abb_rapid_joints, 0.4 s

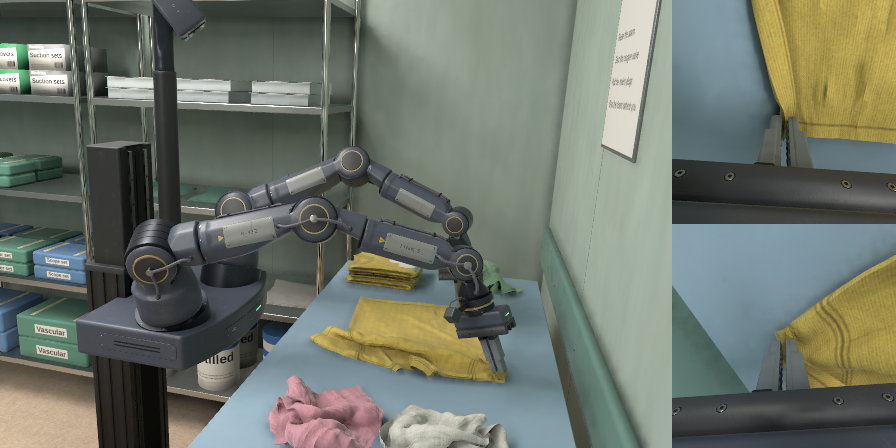R joints -20 83 -36 27 5 55 129, 766 -84 867, 39 -10 -91, -82 40 -40, 4. L joints 7 62 8 51 -31 60 -82, 678 249 864, 14 0 -99, -99 1 -14, 5. Torso joints 514. Base. Camera 708 -1173 1409, -25 94 -24, 96 27 3
T_ROB_R: MoveAbsJ [-20.0,82.9,-36.0,27.5,5.3,55.4,128.6], vmax, fine, tool0;
T_ROB_R: g_MoveTo 3.7;
T_ROB_L: MoveAbsJ [6.9,62.0,8.1,51.4,-30.8,60.4,-81.8], vmax, fine, tool0;
T_ROB_L: g_MoveTo 4.9;
Set_torso [513.5];
Set_base [0.0,0.0,0.0];

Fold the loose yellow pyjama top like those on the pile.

T_ROB_R: MoveAbsJ [-19.9,83.3,-36.2,26.8,5.3,56.0,129.2], vmax, fine, tool0;
T_ROB_R: g_MoveTo 43.7;
T_ROB_L: MoveAbsJ [6.9,62.1,8.1,51.0,-30.7,60.7,-81.6], vmax, fine, tool0;
T_ROB_L: g_MoveTo 39.9;
Set_base [-0.2,0.0,0.0];
